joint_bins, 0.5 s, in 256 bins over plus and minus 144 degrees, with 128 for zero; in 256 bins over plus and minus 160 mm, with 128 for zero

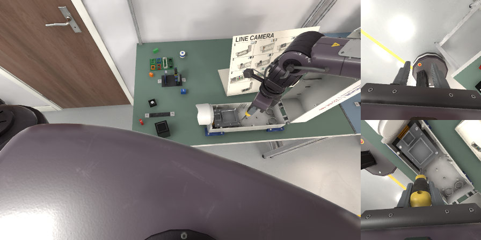R joints 106 28 -128 98 -59 10 -98, 486 -150 1051, 0 0 -100, 97 -24 0, 31. L joints 67 136 -101 121 -59 1 -47, 108 539 1054, -1 0 -100, 87 -50 0, 44. Torso joints 913. Base. Head 20 66. Camera 110 23 1600, 38 14 -91, 34 -94 0

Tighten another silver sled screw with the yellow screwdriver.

124 130 133 127 125 125 135 0 128 128 128 128 128 128 128 101 128 128 128 128 128 128
